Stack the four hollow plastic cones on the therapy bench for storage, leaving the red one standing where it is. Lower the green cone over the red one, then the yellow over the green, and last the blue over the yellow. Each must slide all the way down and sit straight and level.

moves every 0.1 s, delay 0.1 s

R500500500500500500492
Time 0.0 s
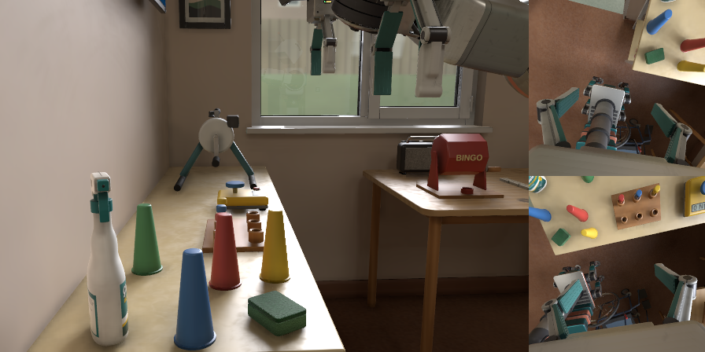C511 R532493522500600500493500600144e541464447 L542503395500600500493500600144e551459314

R491505500500503501500
R477512501501507503480e498511500
R461522502501512506500e496522502
R447529502502516508488e496529500
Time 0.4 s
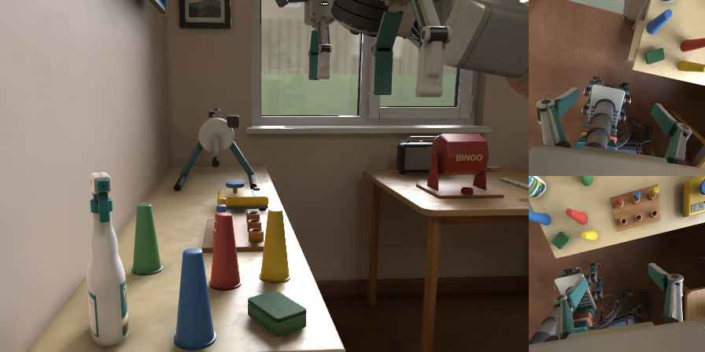C511 R529495522499600500496499600124e541465447 L542503395500600500493500600144e551459314

R440534502502518509500e495536503 Le500500500
R435536502502519510487e496540504
R434536502502520510500e497546507
R433537502503521511487e498551510
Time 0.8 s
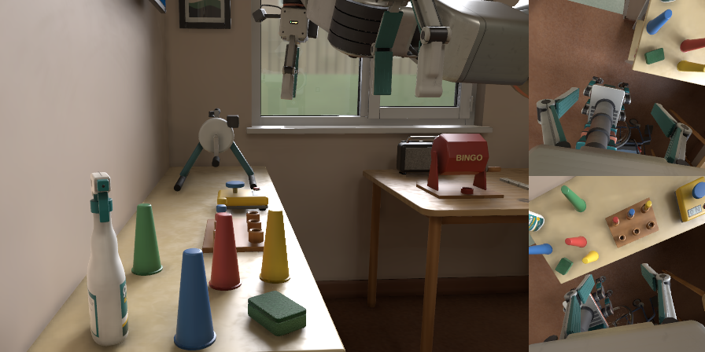C511 R511504523491600504515498599100e540474448 L542503395500600500493500600144e551459314

R433537500503521511500e500556513
R434539496503520511488e502557514
R435540492502520511500e506561516
R437541487502519512500e509565520
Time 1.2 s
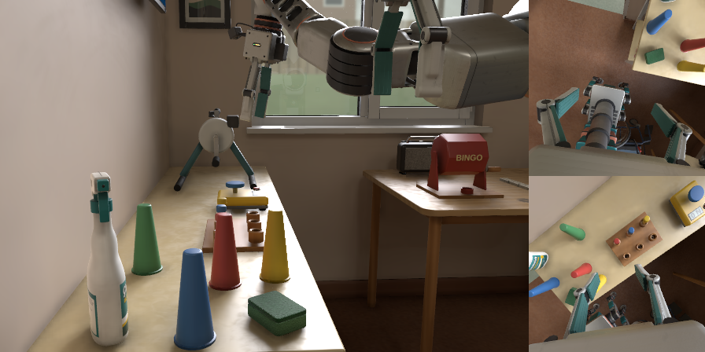C511 R491515523482598510536497593076e539489452 L542503395500600500493500600144e551459314

R450535487502515510500e511561525
R468524489e511551527
Re510538528
Re508528528
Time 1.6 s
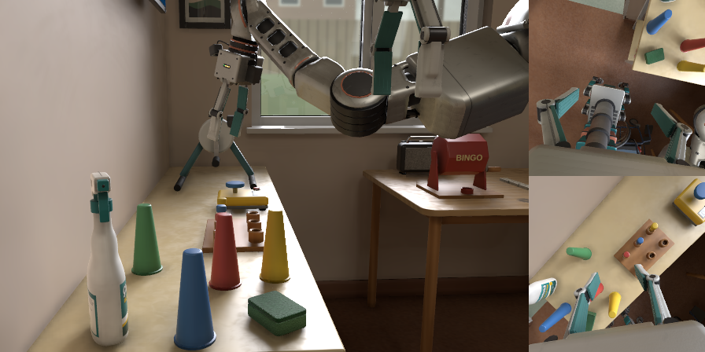C511 R477525520476596515550499586076e542507458 L542503395500600500493500600144e551459314

R496503498500500502496e508524527
R483513492501498505500e510525518
R467526483503496508500e512528508
R456537473505495511500
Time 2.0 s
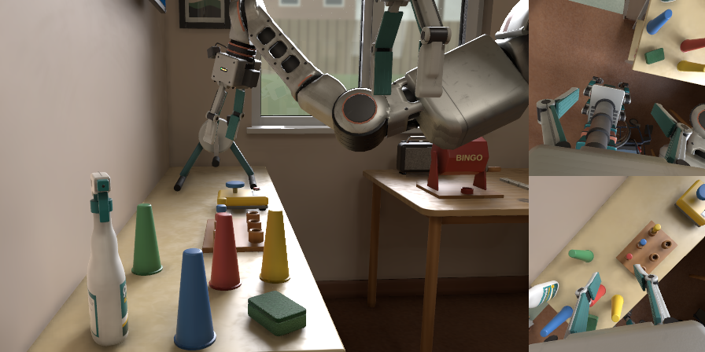C511 R474527519473595516550499586072e544515466 L542503395500600500493500600144e551459314

R451541466506495513500
R451542460506495514500
R453542457506494515500e518530475
R456541456506494515500e518528474
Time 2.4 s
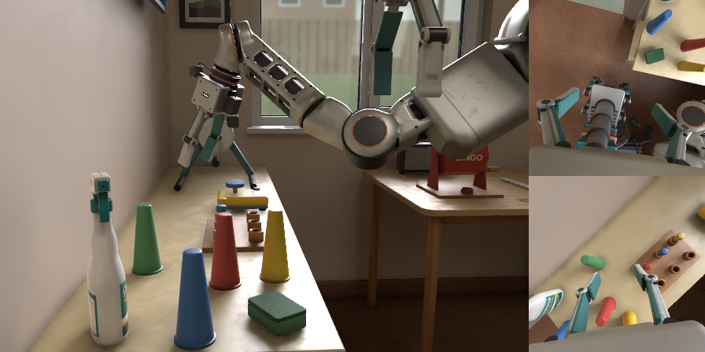C511 R460539509462590520546499589072e548524463 L542503395500600500493500600144e551459314

R459539458506495514500e518527480
R464534462505495512500e516522482
R470528468504496510500e513516486
R480519478503497508500
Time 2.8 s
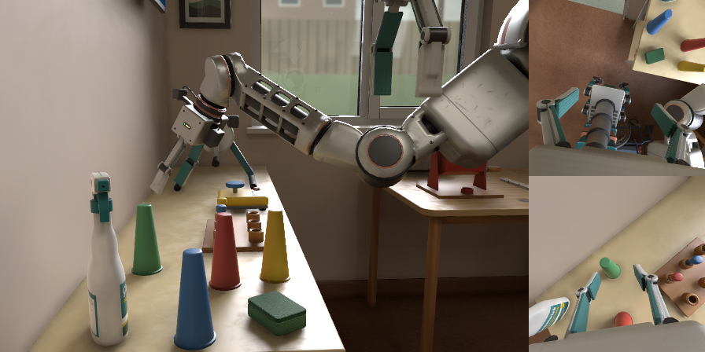C511 R448551497450583523541500591072e553531457 L542503395500600500493500600144e551459314

hold
hold
hold
hold
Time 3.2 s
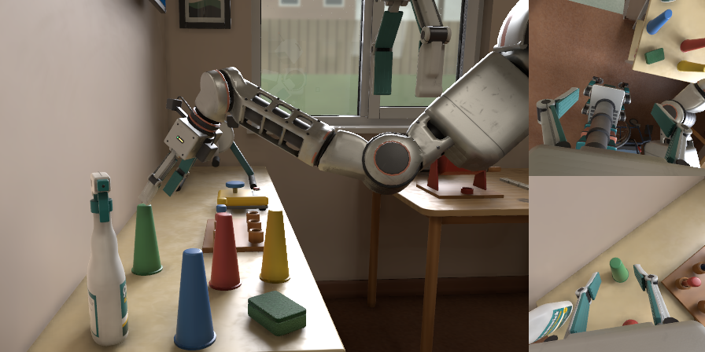C511 R444555493445580524539500592072e555534454 L542503395500600500493500600144e551459314

hold
R490513503500500500494
R481526507500500500492
R473537510
R472539511
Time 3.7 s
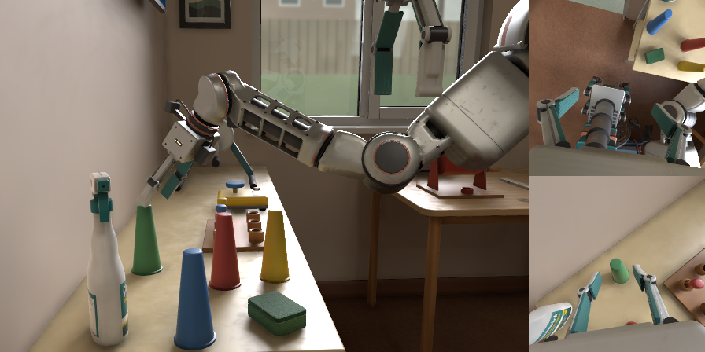C511 R442557494445580524539500592064e554533455 L542503395500600500493500600144e551459314

R476533509
R482525507
R487516504
R492510503500500500469
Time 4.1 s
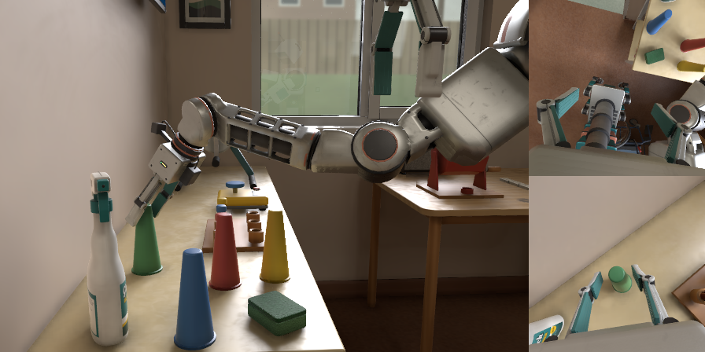C511 R435568496445580524539500592064e551529459 L542503395500600500493500600144e551459314

hold
hold
R500500500
hold
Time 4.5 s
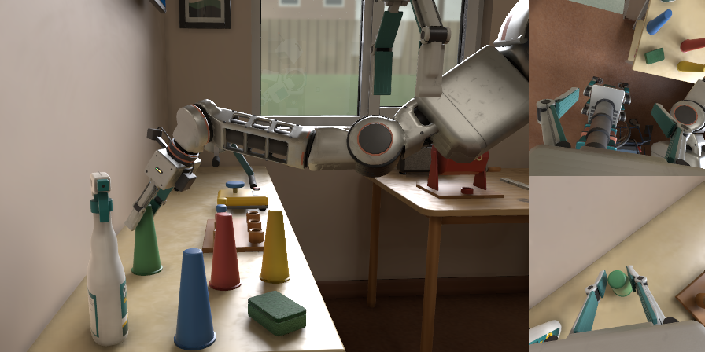C511 R433570497445580524539500592037e550527461 L542503395500600500493500600144e551459314

hold
R500500500
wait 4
R500485500
R500469500
R500449500e494488500
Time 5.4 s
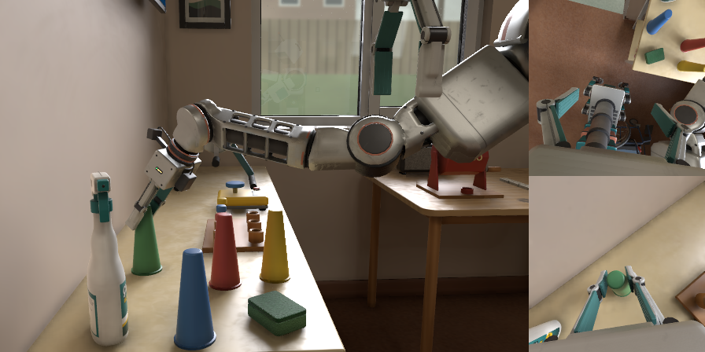C511 R433570497445580524539500592037e550527461 L542503395500600500493500600144e551459314

R501437500e491483501
R506431498e492484499
R512430495e494487495
R525436490
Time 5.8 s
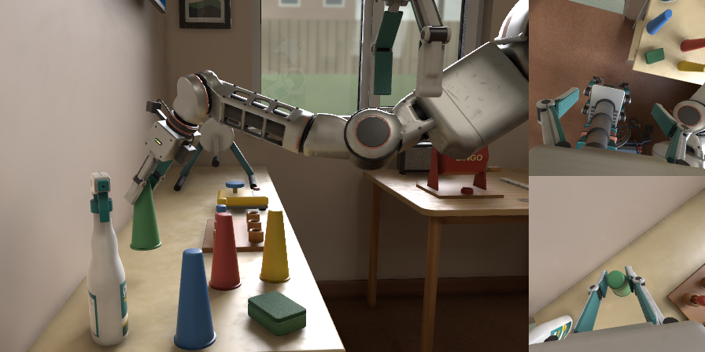C511 R433553497445580524539500592037e548523461 L542503395500600500493500600144e551459314

R538444484500501500500
R551459479
R560472475e521531477
R565482473e525534476
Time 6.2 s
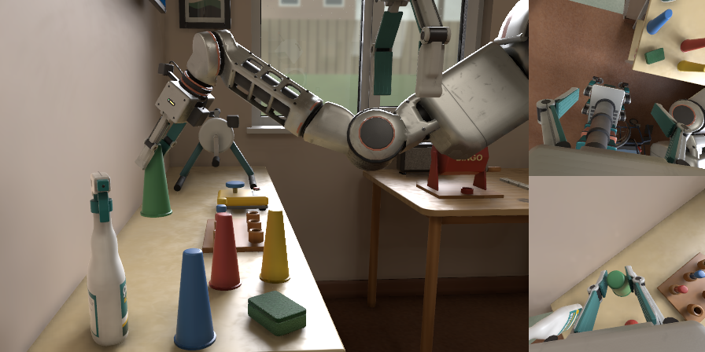C511 R442535494444580524539500592037e549524456 L542503395500600500493500600144e551459314

R567489473499501499500e527537486
R566492474e527535493
R562494474e526531494
R553496478e522523491
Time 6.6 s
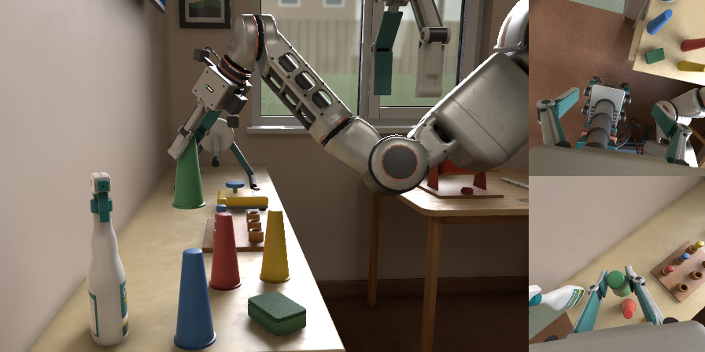C511 R462530486444579524540500592037e557536450 L542503395500600500493500600144e551459314

R544497481e517518494
R529499488e511511497
Re505506500
hold
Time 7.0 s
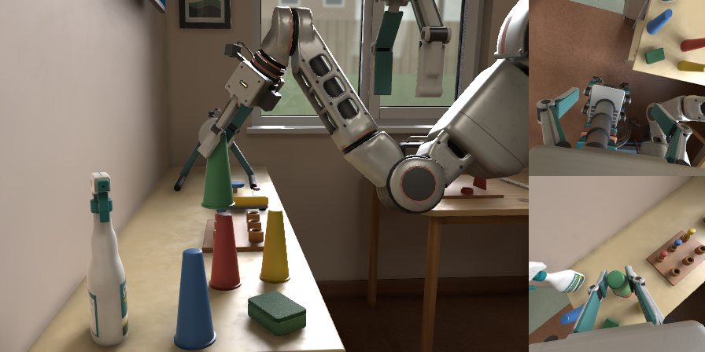C511 R476528479444580524540500592037e563542449 L542503395500600500493500600144e551459314

hold
hold
hold
R501519501
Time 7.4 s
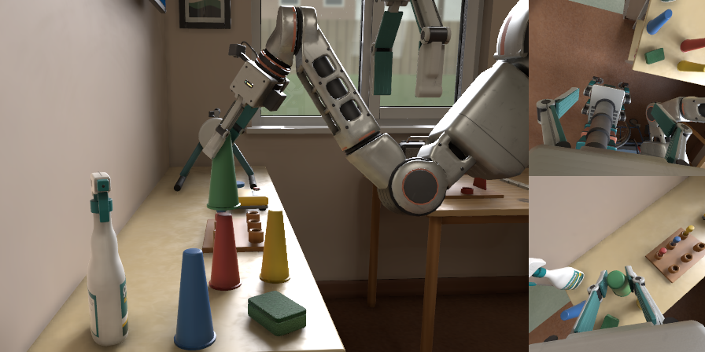C511 R478529479445580524540500592037e564543449 L542503395500600500493500600144e551459314

R501539501
R501559501
R501568501e539534505
R501567500e538532508
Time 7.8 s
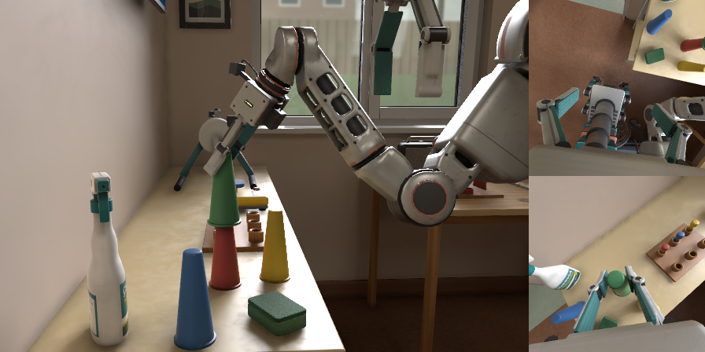C511 R478540479446580524540500591037e568548450 L542503395500600500493500600144e551459314

R501561500e535528510
R501548500e527520508
R500535500e519513504
R500521499
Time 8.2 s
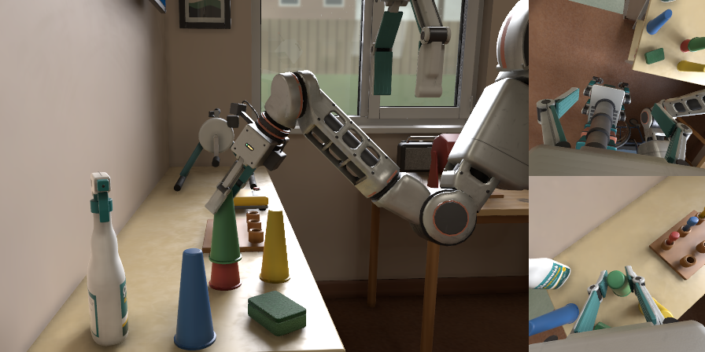C511 R478558479445580524541500591037e579556452 L542503395500600500493500600144e551459314

R500512500
R500506500
R500504500500500500514
hold
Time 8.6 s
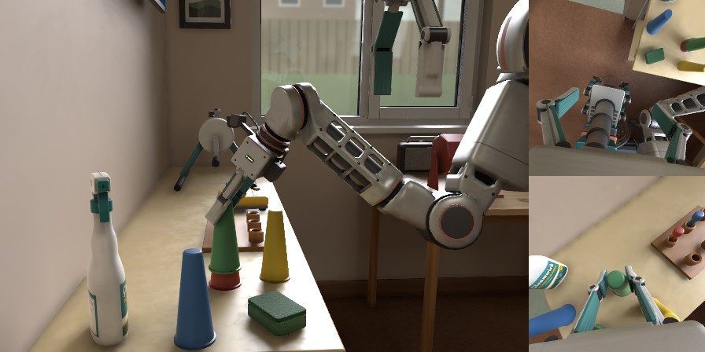C511 R478562479445580524540500591037e582558452 L542503395500600500493500600144e551459314

hold
hold
hold
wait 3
R509487496
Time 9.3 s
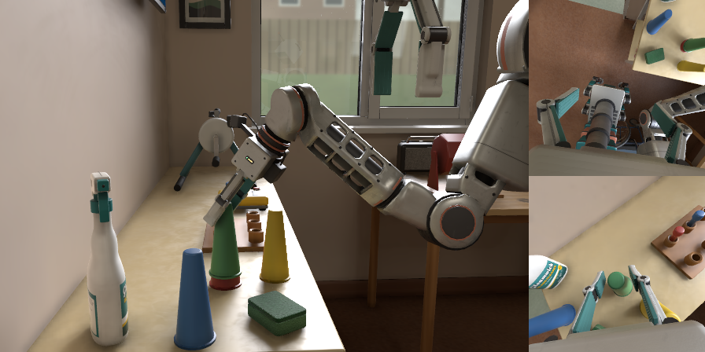C511 R478562479445580524540500591052e582558452 L542503395500600500493500600144e551459314

R519474492
R533461489501501502500e505502494
R544458490502502504509e514507492
R555471496503502506500e532516494
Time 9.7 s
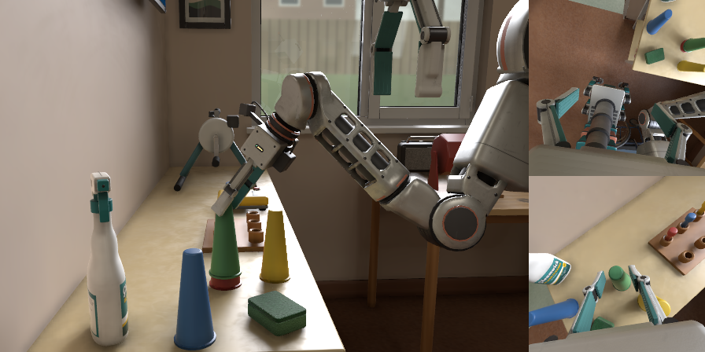C511 R484555477444579525541500591052e582558451 L542503395500600500493500600144e551459314

R562489504504503507514e550524497
R565507511504503507500e566529503
R563517515504503507505
R555520515503502507500
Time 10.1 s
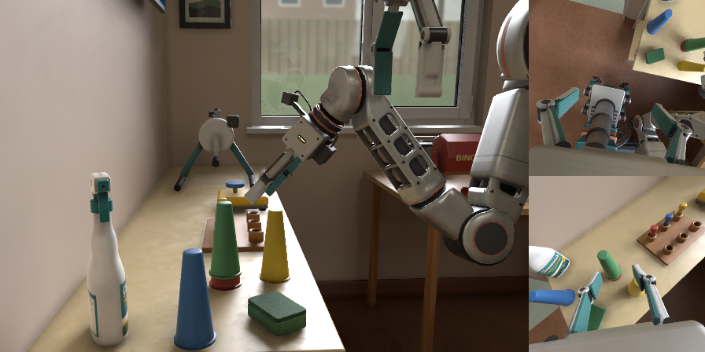C511 R502551478439574529543500590071e595564450 L542503395500600500493500600144e551459314

R546518513503502506500
R531513509
hold
hold
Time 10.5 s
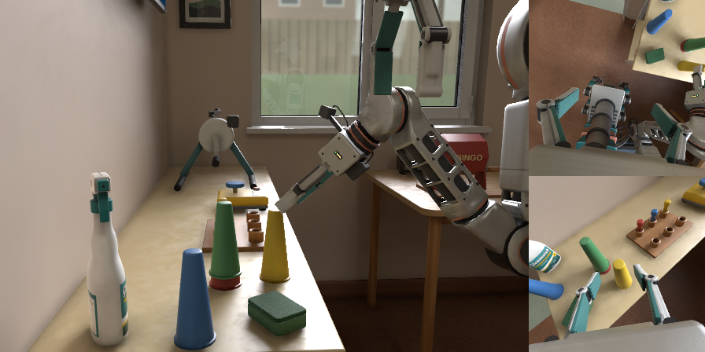C511 R515556481435569532545500590072e615571452 L542503395500600500493500600144e551459314

hold
hold
hold
R490511505500500500494
R479522510500500500492
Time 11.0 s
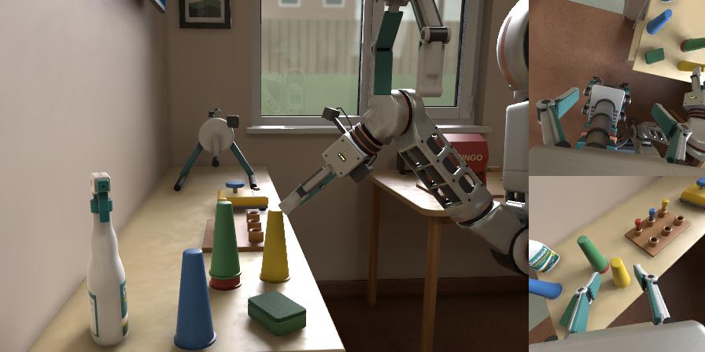C511 R516557482435569533545500589072e618571452 L542503395500600500493500600144e551459314

R471531514e497502516
R469533515e496501516
R474529513e496501511
R480522510e496499499
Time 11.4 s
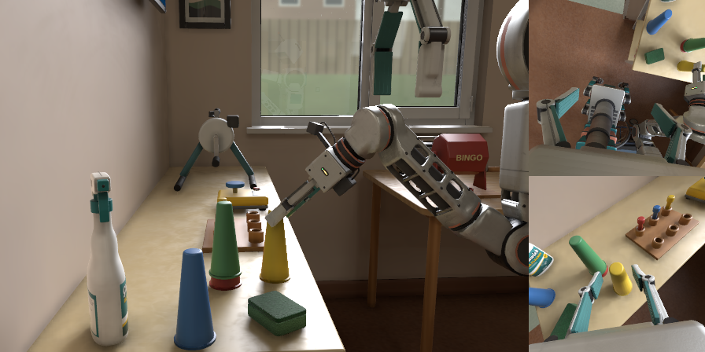C511 R508565485436569533545500589064e617571455 L542503395500600500493500600144e551459314

R487515506e497498489
R492509503499500500468e497498484
R496505502500500500500e498498487
R498501501
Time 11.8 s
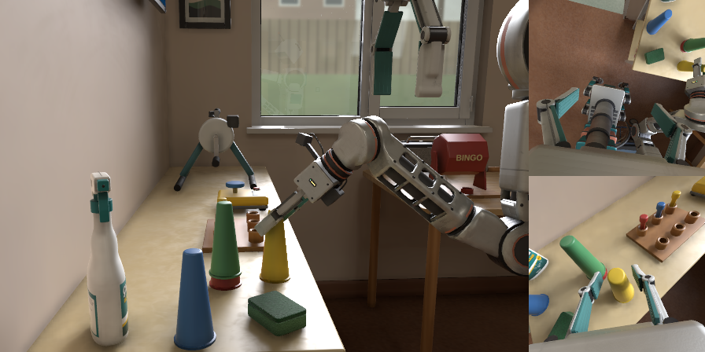C511 R504570488436569532545500589064e616571454 L542503395500600500493500600144e551459314

hold
R500499500
hold
hold
hold
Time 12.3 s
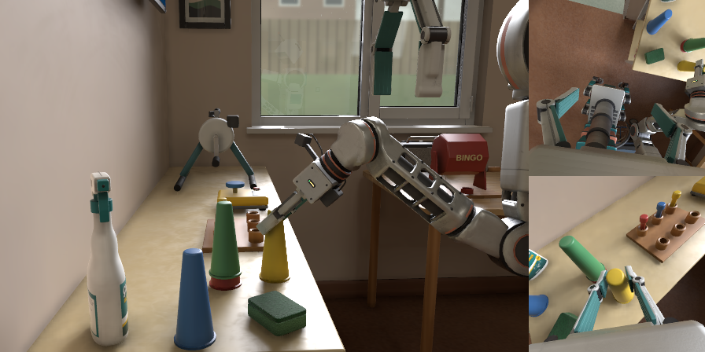C511 R504570488436569533545500589037e615571452 L542503395500600500493500600144e551459314

hold
R500486500
R500471500
R500452500e467494503
R499440500e456490504
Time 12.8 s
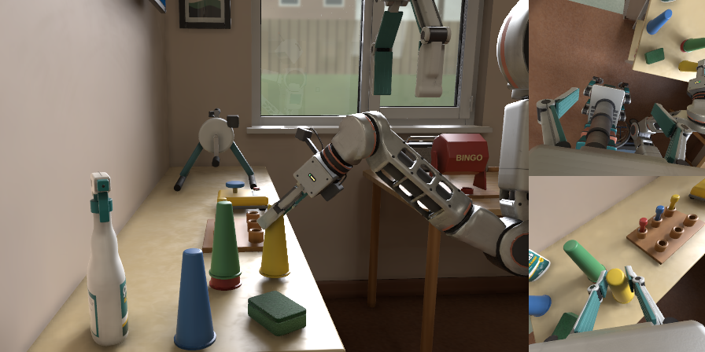C511 R504565488435569533545500589037e614570452 L542503395500600500493500600144e551459314

R497433499500499500500e446486505
R494430498e439480501
R489431496e434473497
R482432493e431466491
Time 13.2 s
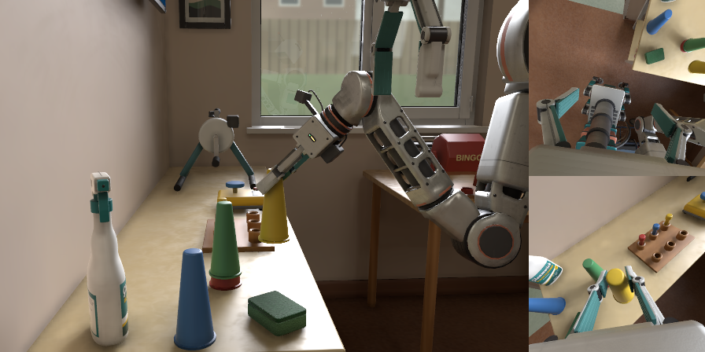C511 R503546488435569532544500590037e600567453 L542503395500600500493500600144e551459314

R471438489e433461488
R461446486
R453459483
R450472482
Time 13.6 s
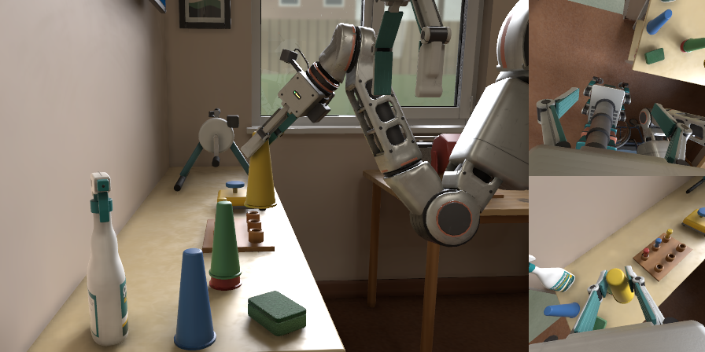C511 R494528485436570532544500590037e579556450 L542503395500600500493500600144e551459314

R454484483500499501500
R461493486
R473498491
R485500495
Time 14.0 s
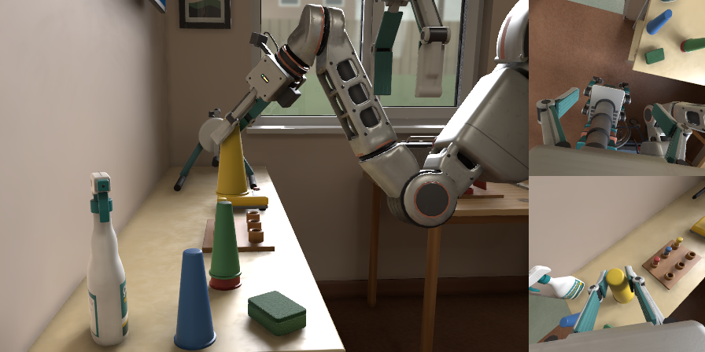C511 R481522480436570532544500590037e568548449 L542503395500600500493500600144e551459314

hold
hold
hold
hold
R500519500499500500500e511511507
